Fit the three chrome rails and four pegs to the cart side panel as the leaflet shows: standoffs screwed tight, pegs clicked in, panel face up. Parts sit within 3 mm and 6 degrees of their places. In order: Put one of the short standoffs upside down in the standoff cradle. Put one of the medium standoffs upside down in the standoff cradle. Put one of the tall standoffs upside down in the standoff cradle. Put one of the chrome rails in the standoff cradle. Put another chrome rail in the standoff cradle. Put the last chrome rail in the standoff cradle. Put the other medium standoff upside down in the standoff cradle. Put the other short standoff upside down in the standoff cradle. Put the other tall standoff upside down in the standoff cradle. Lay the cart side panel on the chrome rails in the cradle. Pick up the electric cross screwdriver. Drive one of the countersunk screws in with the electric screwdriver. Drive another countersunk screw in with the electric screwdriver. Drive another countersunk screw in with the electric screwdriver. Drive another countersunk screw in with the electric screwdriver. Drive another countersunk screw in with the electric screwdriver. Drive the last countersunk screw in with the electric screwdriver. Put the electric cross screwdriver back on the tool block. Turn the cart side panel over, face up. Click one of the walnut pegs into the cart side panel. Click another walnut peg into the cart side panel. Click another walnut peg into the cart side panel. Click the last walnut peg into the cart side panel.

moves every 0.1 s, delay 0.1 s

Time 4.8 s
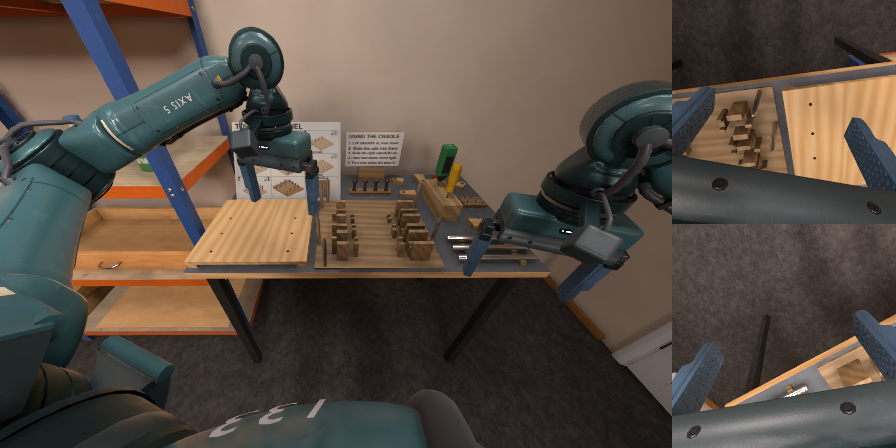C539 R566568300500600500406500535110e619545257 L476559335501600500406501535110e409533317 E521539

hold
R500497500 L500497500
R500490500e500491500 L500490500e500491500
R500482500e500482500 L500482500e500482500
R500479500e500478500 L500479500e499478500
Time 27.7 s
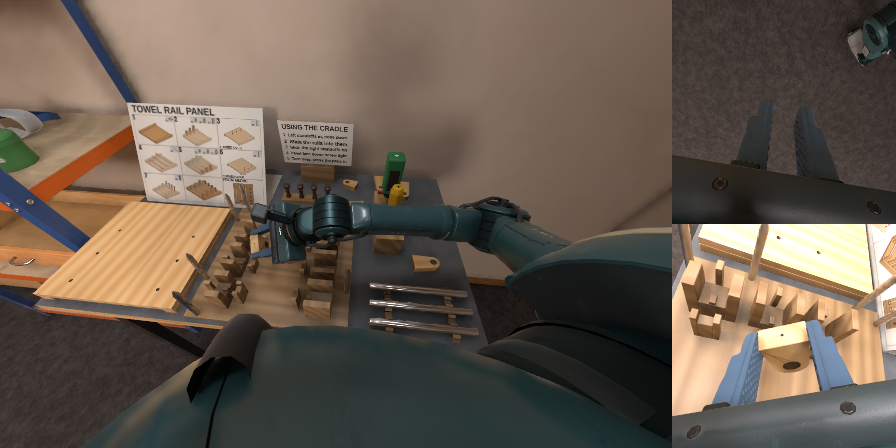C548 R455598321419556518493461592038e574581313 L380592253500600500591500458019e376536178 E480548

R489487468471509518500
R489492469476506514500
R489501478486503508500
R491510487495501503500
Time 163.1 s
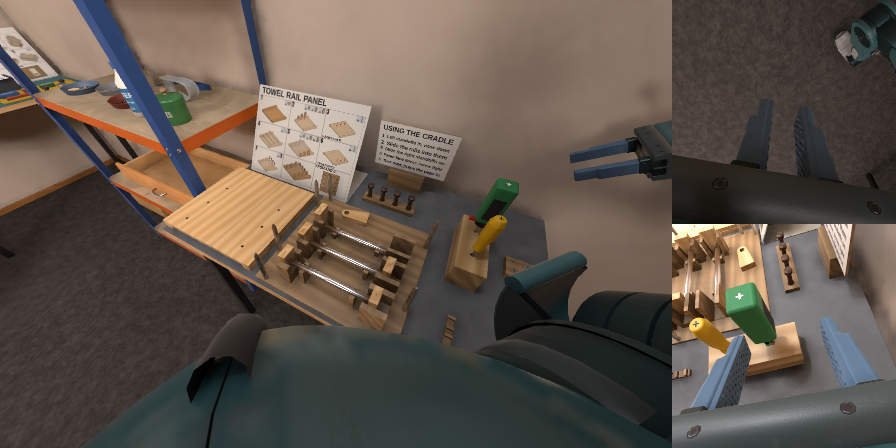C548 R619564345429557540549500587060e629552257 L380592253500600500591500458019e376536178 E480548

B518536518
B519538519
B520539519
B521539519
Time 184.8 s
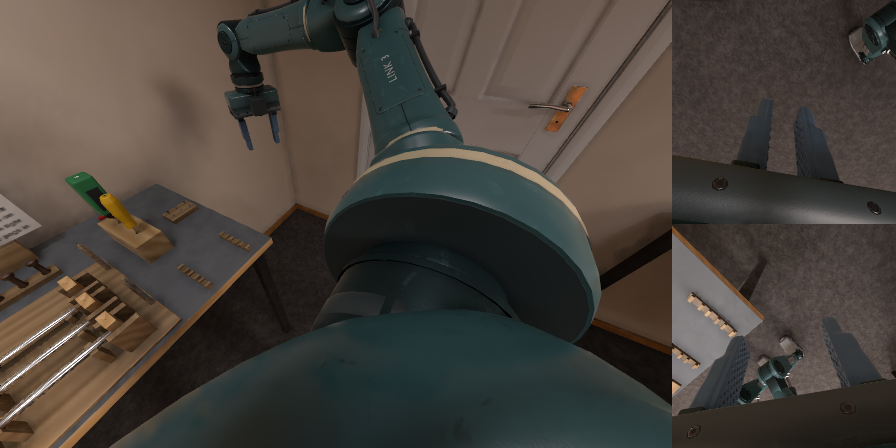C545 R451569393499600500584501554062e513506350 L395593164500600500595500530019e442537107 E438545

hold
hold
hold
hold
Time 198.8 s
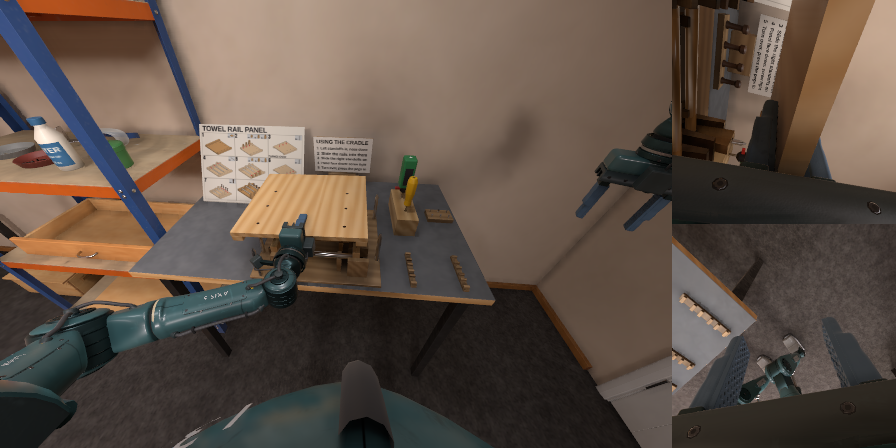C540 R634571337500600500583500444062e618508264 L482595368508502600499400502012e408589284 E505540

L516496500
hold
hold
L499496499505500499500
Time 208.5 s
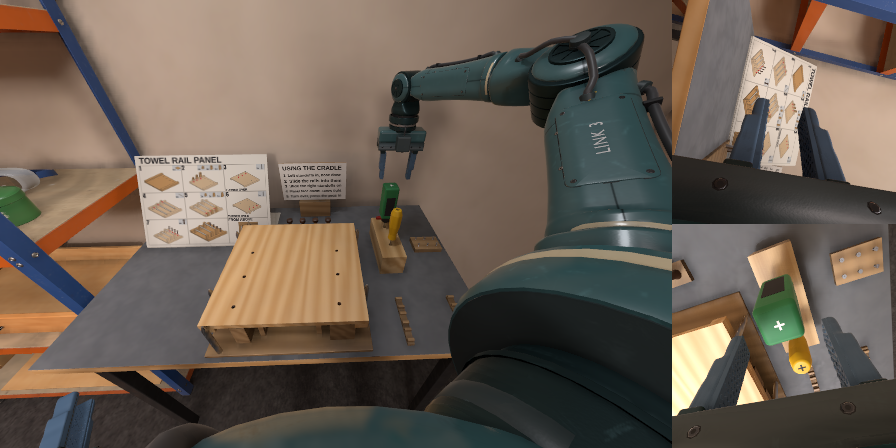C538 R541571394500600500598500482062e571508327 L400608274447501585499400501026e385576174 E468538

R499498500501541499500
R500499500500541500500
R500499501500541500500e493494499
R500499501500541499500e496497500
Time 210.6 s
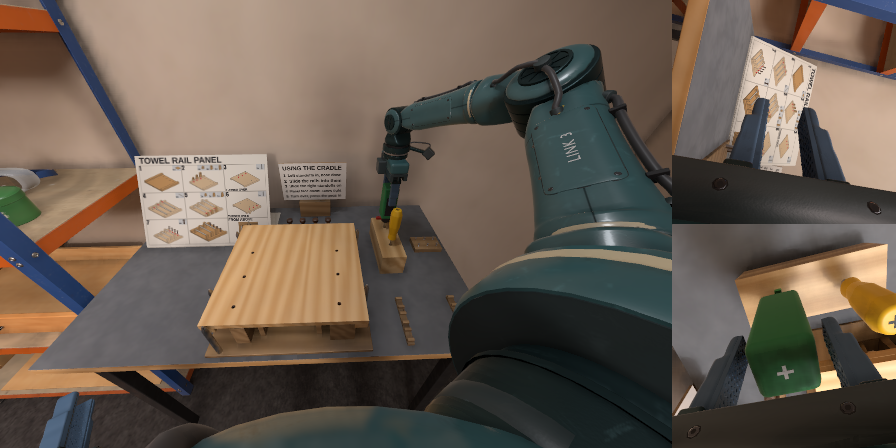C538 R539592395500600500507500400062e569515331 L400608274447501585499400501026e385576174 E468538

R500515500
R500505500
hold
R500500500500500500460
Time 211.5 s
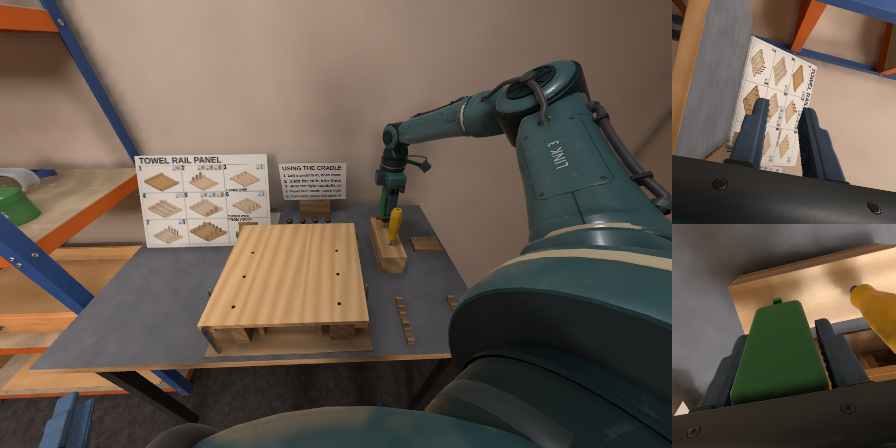C538 R539598395500600500507500400044e569516331 L400608274447501585499400501026e385576174 E468538

R500500500500500500460
R500500498499500500490
R500500499499500500490
R500500499499500500490
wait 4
R500486499
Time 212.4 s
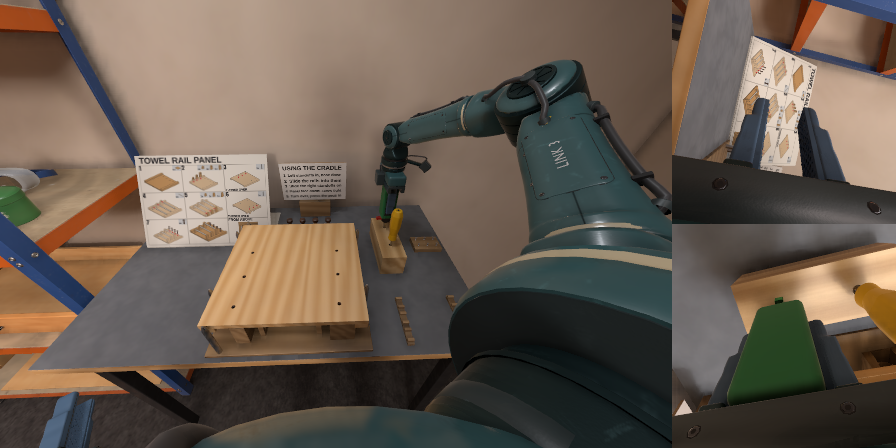C538 R539598395500600501507501400042e569516331 L400608274447501585499400501026e385576174 E468538

R500471499
R500460500
R500459501e498484494
R503460505
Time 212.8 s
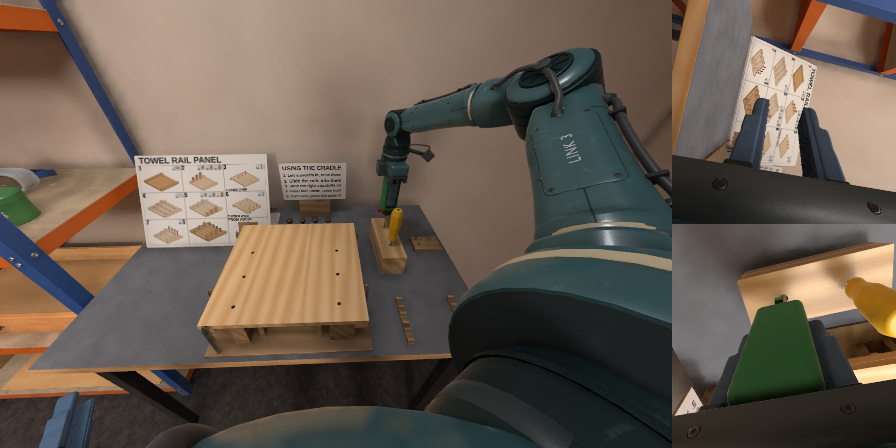C538 R539586395500600500507500400042e569511329 L400608274447501585499400501026e385576174 E468538

R509465509
R528479509
R547493504
R558502493
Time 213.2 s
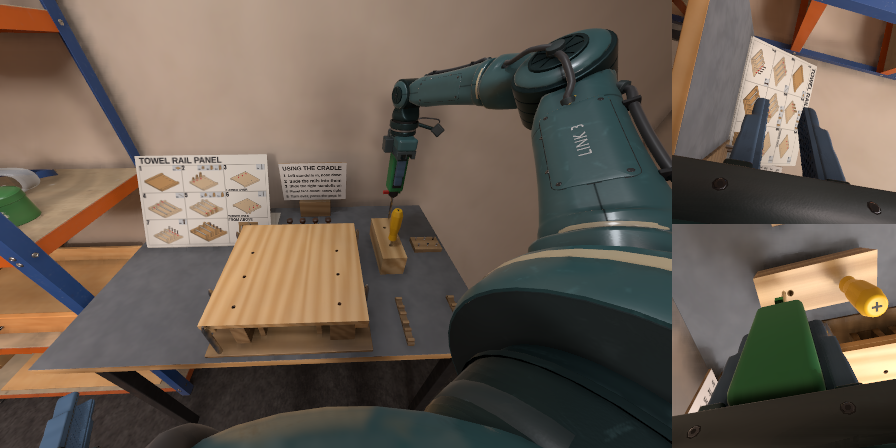C538 R547575398500600500507500400042e573510327 L400608274447501585499400501026e386576174 E468538

R556507483499501499500
R542519475e539506480
R526531473e534509481
R513532479500500500500e523510488
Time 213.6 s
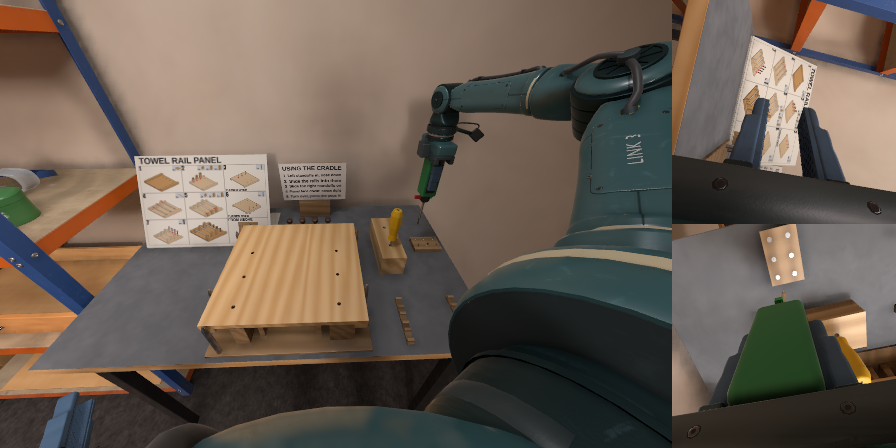C538 R568581390501600499506499400042e590513319 L400608274447501585499400501026e385576174 E468538

R505525488
R501513495
hold
hold
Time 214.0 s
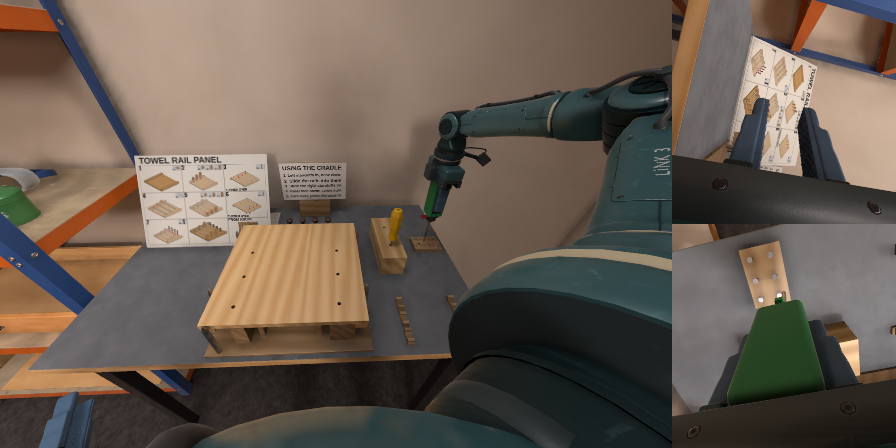C538 R570590386500600499506499400042e593516318 L400608274447501585499400501026e385576174 E468538

hold
hold
R497490502
R494484504501500500500
R493492505
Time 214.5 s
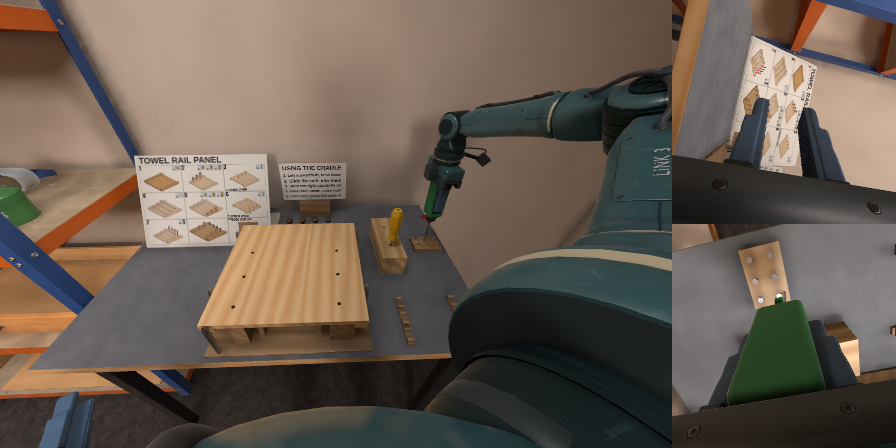C538 R570588387500600499506499400042e592514318 L400608274447501585499400501026e385576174 E468538

R495506503
R498509502
hold
R500499500
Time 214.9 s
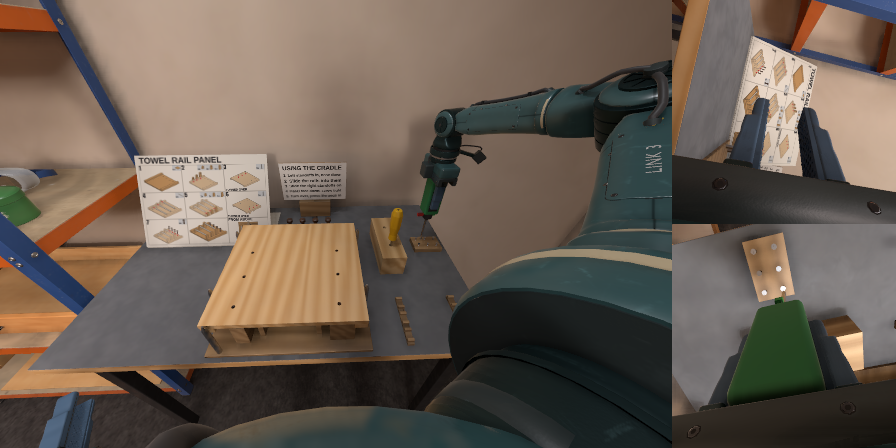C538 R568589388500600500506500400042e591515319 L400608274447501585499400501026e385576174 E468538

hold
R500500499500498500500
R500503499500490500500
R499506500500480500500
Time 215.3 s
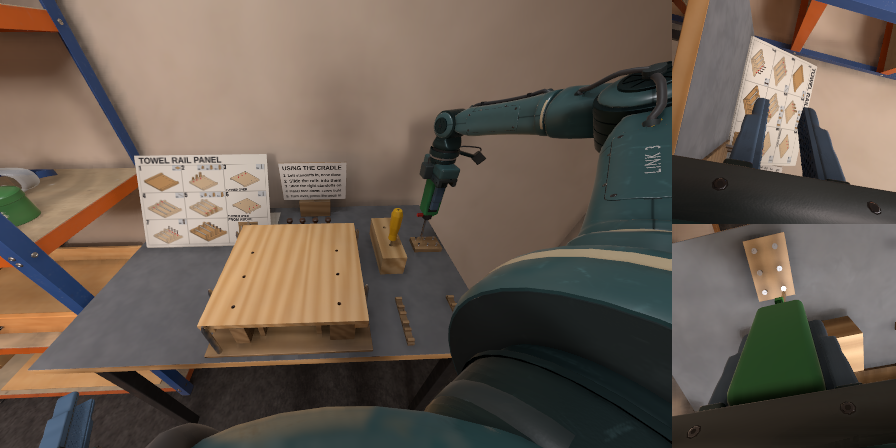C538 R568590388501600500512500401042e591515319 L400608274447501585499400501026e385576174 E468538

R499507500499472501500
R500506499500469501500
R501505499500475500500
R499504500500487500500
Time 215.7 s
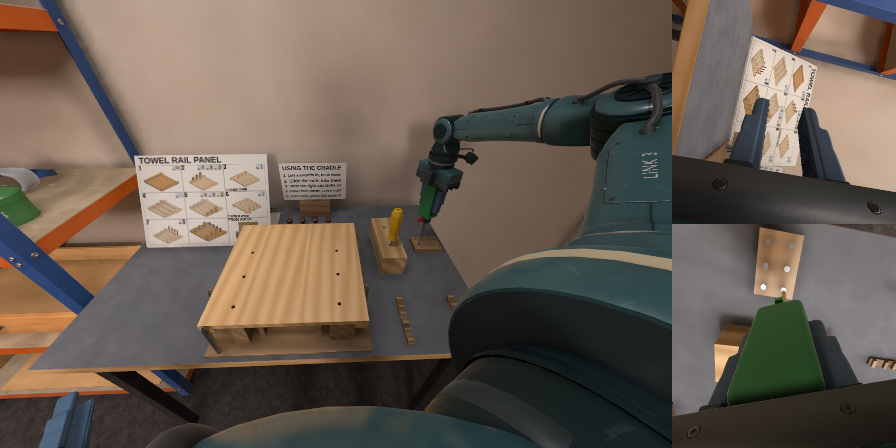C538 R568593387500600500550500413042e592518319 L400608274447501585499400501026e385576174 E468538

R499502500500512500500
R500503500500535500500e496495501
R500503499500548500500
R500502500500551499500
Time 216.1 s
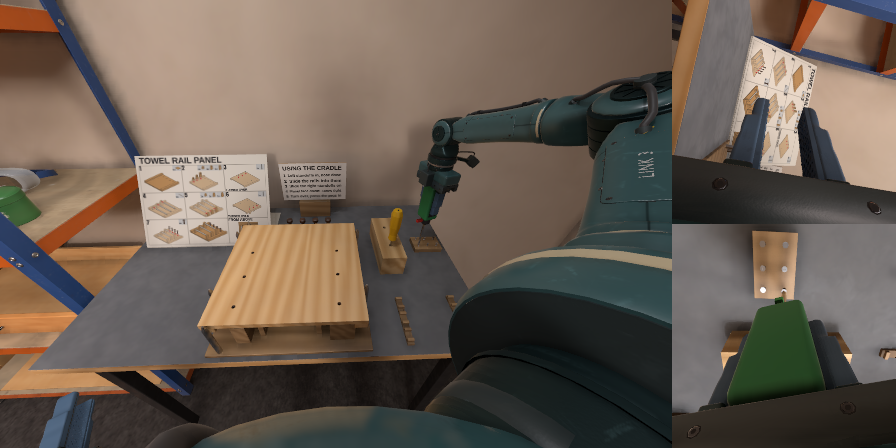C538 R568594388500600500513500401042e591517320 L400608274447501585499400501026e385576174 E468538

R500502500501552499500
R501503500501546500500e494493502
R500503499500515500500
R500503500500481500500
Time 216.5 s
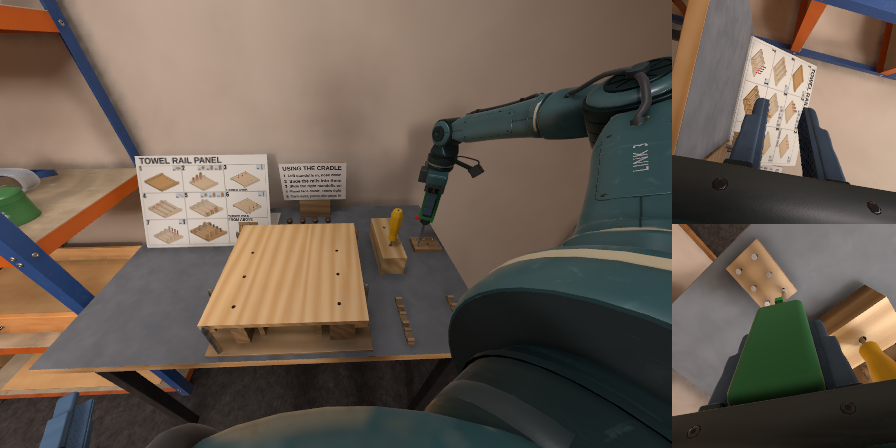C538 R568594388500600500459500409042e589514321 L400608274447501585499400501026e385576175 E468538

R500503500499463501500
R501503500499462501500
R500501499500475501500
R500499499
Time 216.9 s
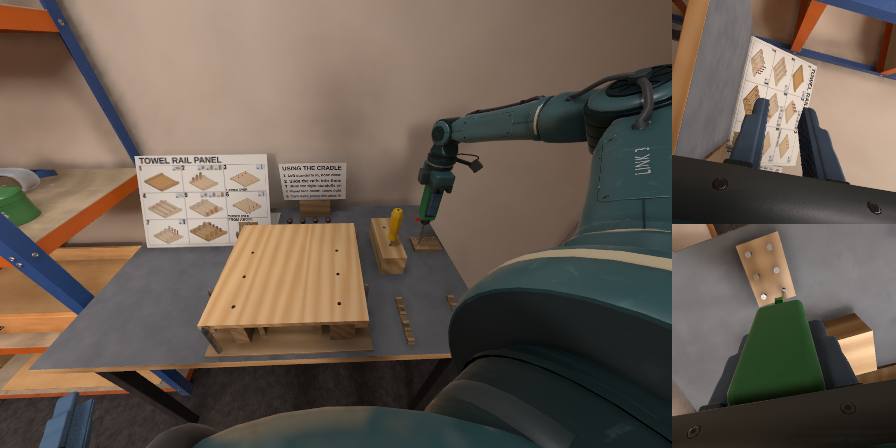C538 R568594388501600500504500400042e591516320 L400608274447501585499400501026e385576175 E468538

R500494500
R500488500500499500500
R500482500
R500480500
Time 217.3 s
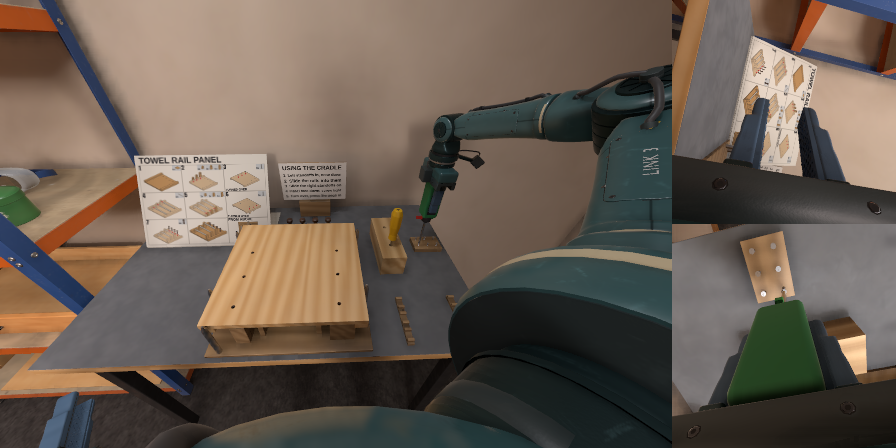C538 R568590387500600500506500400042e592515319 L400608274447501585499400501026e385576174 E468538

R500486501
hold
hold
hold
R498487494
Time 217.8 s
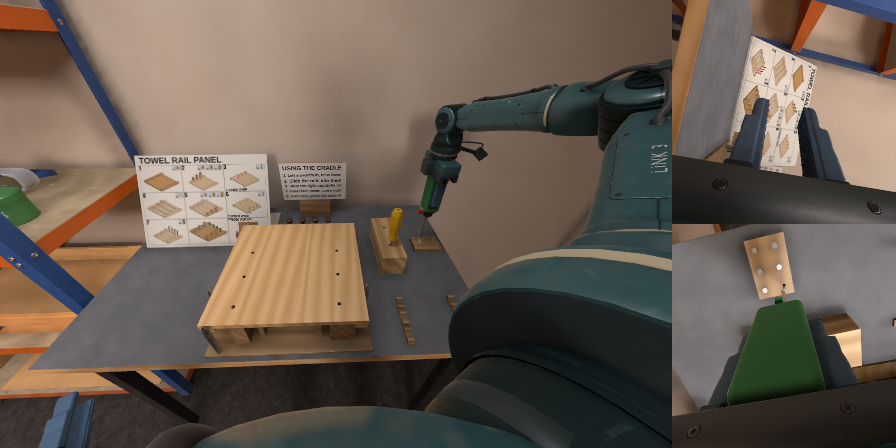C538 R568587388500600500506500400042e591514318 L400608274447501585499400501026e385576174 E468538

R497475486
R495467473e517488479
R493464462e522488472
R490463455e523491469
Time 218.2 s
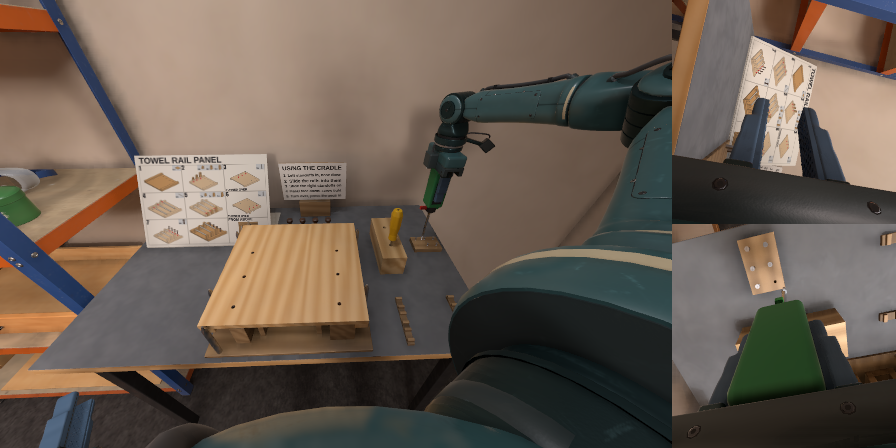C538 R566577379500600500506500400042e599511310 L400608274447501585499400501026e385576174 E468538

R488464453e520492470
R483470452e514490473
R477476452e509488477
R466487455e501487486
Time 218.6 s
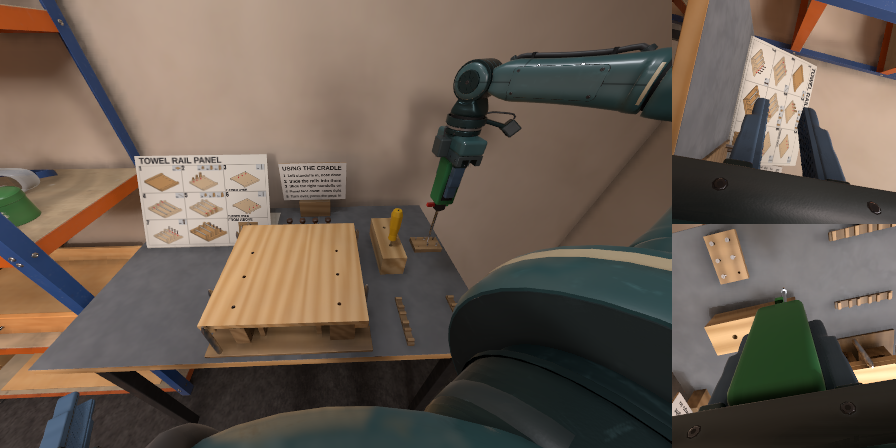C538 R560563360500600501506501400042e605507298 L400608274447501585499400501026e385576174 E468538

R457495460e493485496
R452499464e485482503
R450499466e480478506
R449499466e474475507
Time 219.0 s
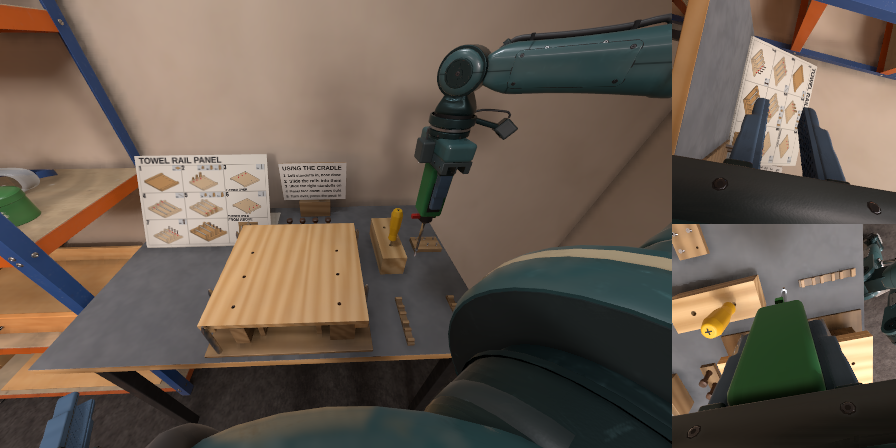C538 R542561343501600500506500400042e600499298 L400608274447501585499400501026e385576174 E468538

R449500466e469473508
R448500466
R448500467500500500500e465482515
R450500469e468494522
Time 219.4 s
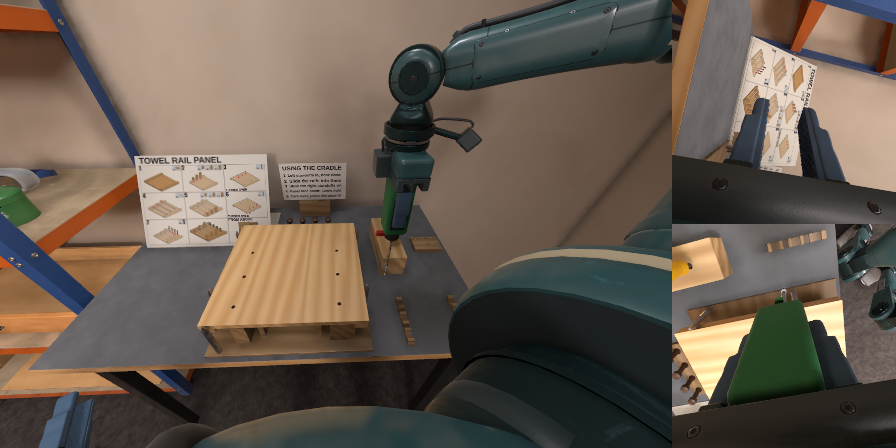C538 R521561329501600500506500400042e586488302 L400608274447501585499400501026e385576174 E468538

R454502471e470500525
R465506478e475503522
R477509486e483505517
R489506493e492505510
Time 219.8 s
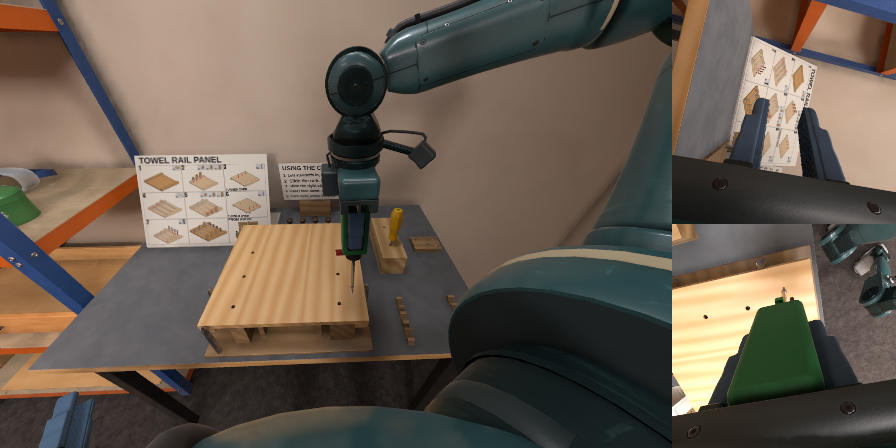C538 R505563318502600500506500400042e575489311 L400608274447501585499400501026e385576174 E468538

R496502497e498502504
R499500499500499501500
hold
R500499500
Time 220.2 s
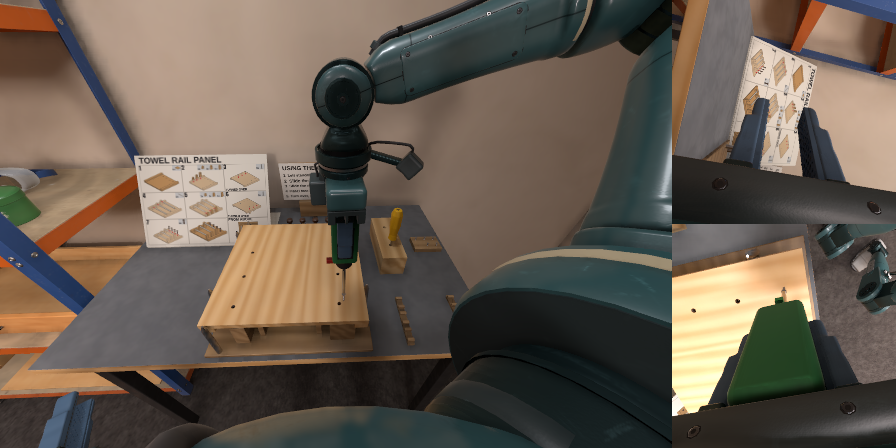C538 R503564317500600500507500400042e575490312 L400608274447501585499400501026e385576174 E468538

R499499500
R495500501
R491501501e492502507
R493503501e494505509
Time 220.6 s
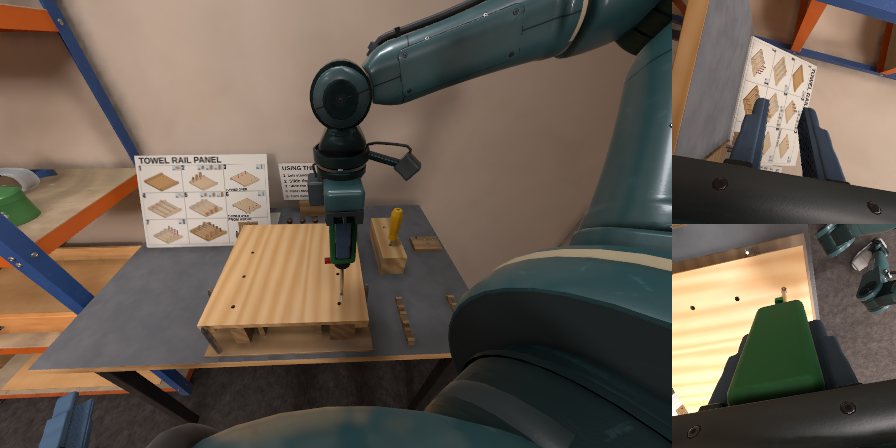C538 R501565317500600500507500400042e573490313 L400608274447501585499400501026e385576174 E468538

R498504501e499507507
R500506500e500505505
R500508499e499504504
R500509499e499505505
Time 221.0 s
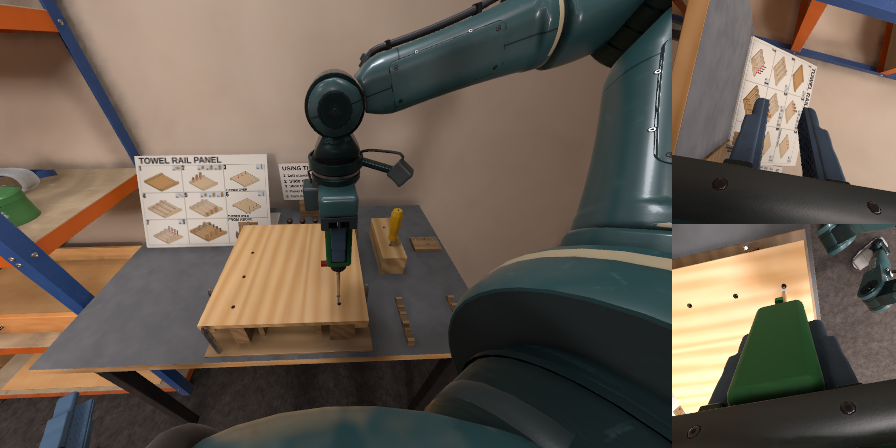C538 R500568317500600500507500400042e572492315 L400608274447501585499400501026e385576174 E468538

R500509500e500507506
R502511500e499509507
R500507500e500508506
hold
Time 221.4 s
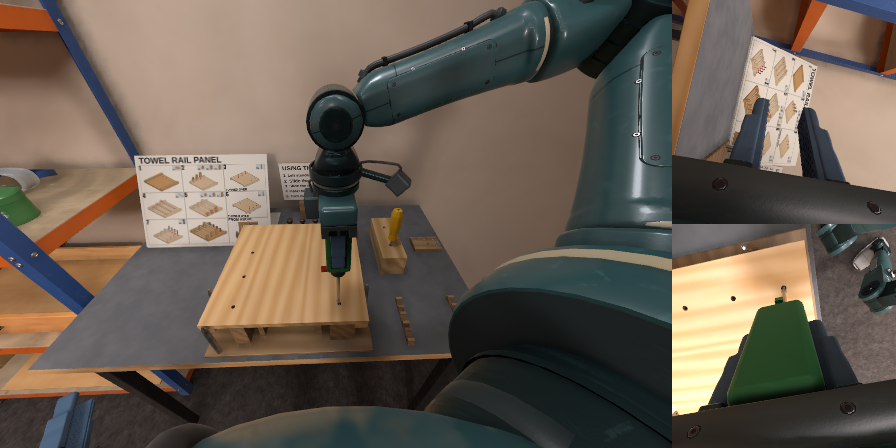C538 R500570317500600500507500400042e572495318 L400608274447501585499400501026e385576175 E468538

R501504500
hold
hold
hold
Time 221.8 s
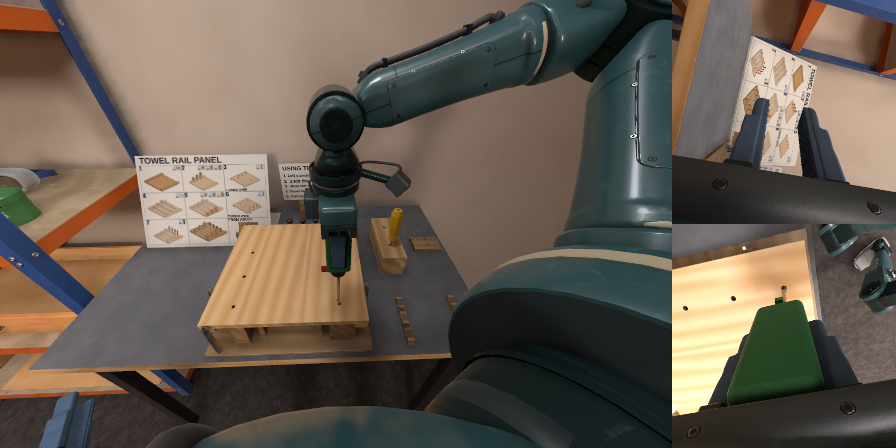C538 R500570318500600500507500400042e572495318 L400608274447501585499400501026e385576175 E468538

R500505499
R500506499
R501508499
hold
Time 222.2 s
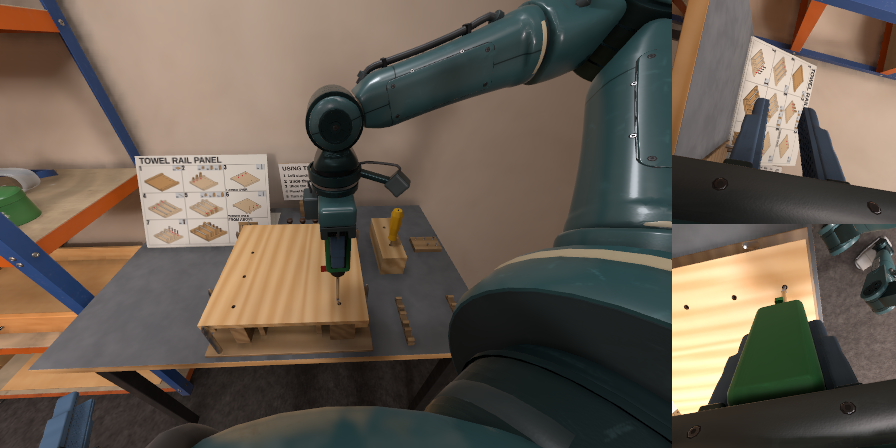C538 R500570318501600501507501400042e572495318 L400608274447501585499400501026e385576175 E468538

hold
R501509500
hold
hold
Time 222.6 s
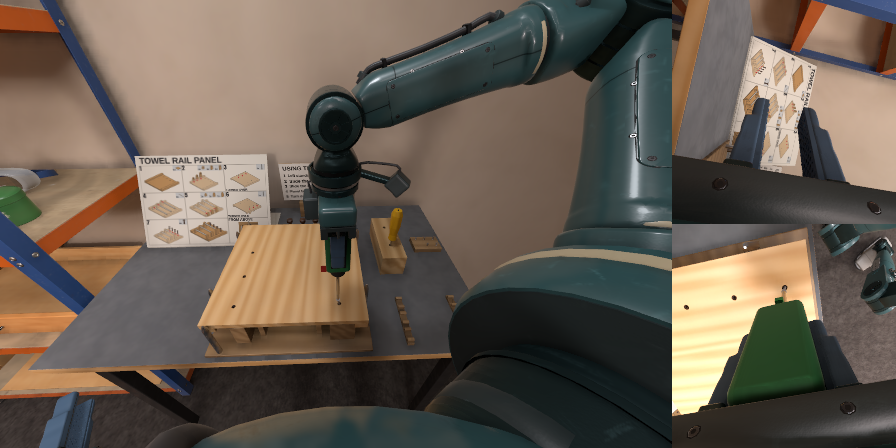C538 R500570318501600501507501400042e572495318 L400608274447501585499400501026e385576175 E468538

hold
hold
hold
hold
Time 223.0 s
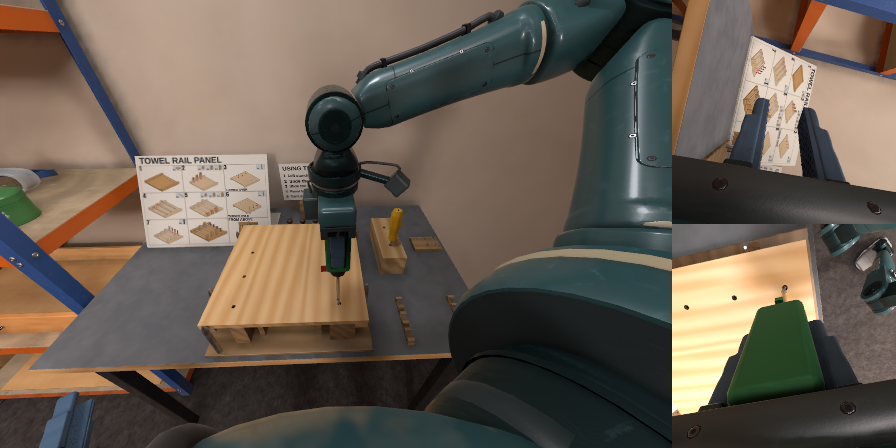C538 R500570318501600501507501400042e572495318 L400608274447501585499400501026e385576175 E468538

hold
hold
R501508499
hold
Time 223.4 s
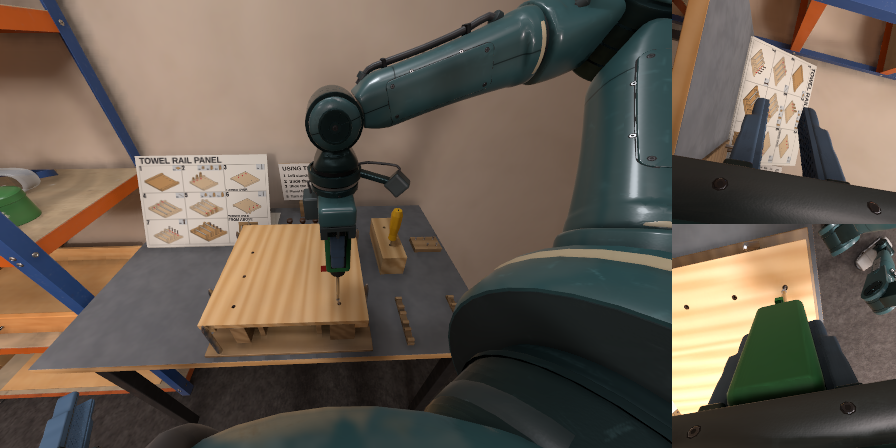C538 R500570318500600501507501400042e572495318 L400608274447501585499400501026e385576175 E468538

hold
R502509500
hold
hold
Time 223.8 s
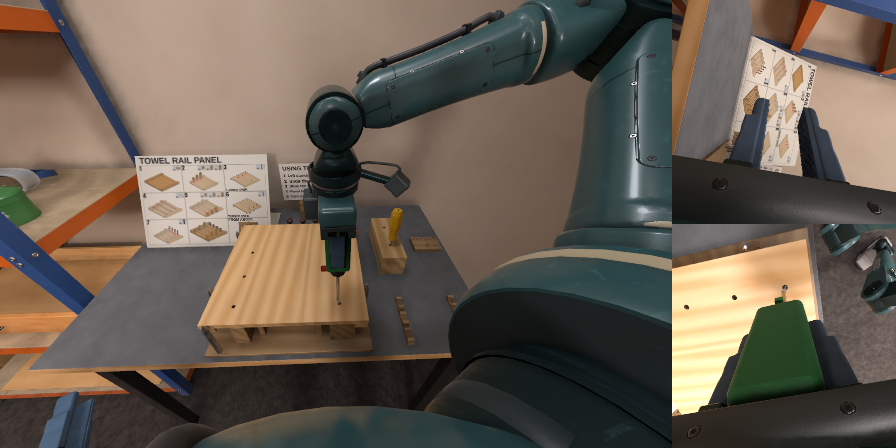C538 R500570318500600501507501400042e572495318 L400608274447501585499400501026e385576175 E468538

R501509499
hold
hold
hold
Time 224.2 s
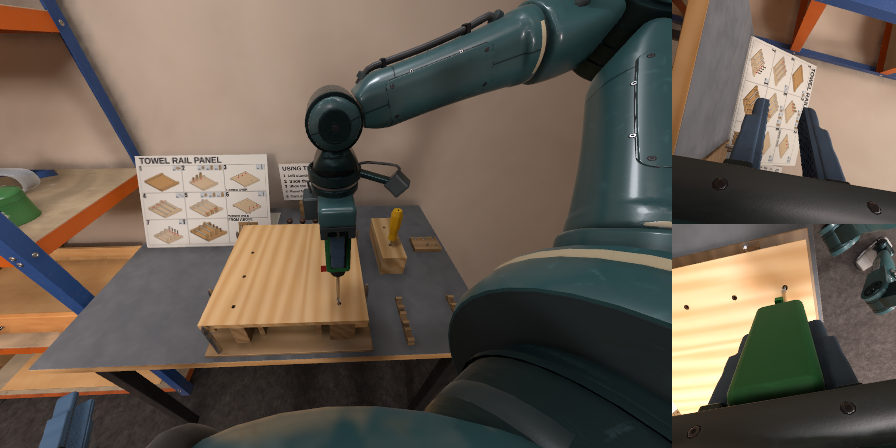C538 R500570318501600501507501400042e572495318 L400608274447501585499400501026e385576175 E468538

hold
hold
hold
hold
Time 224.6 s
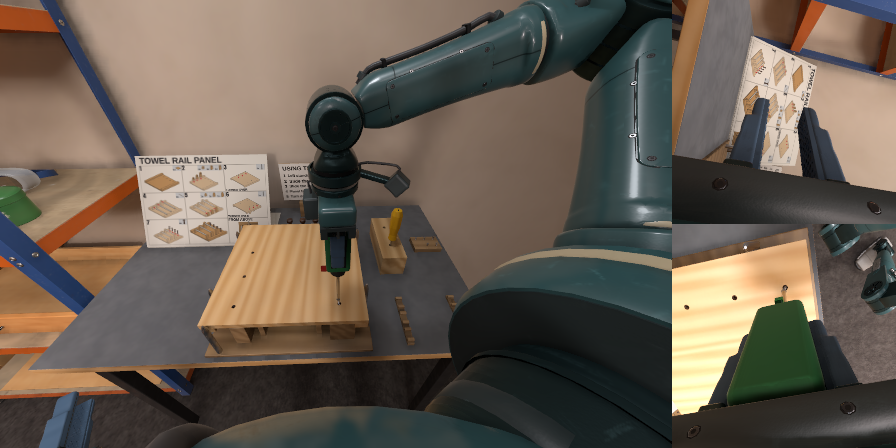C538 R500570318501600501507501400042e572495318 L400608274447501585499400501026e385576175 E468538

hold
hold
hold
hold
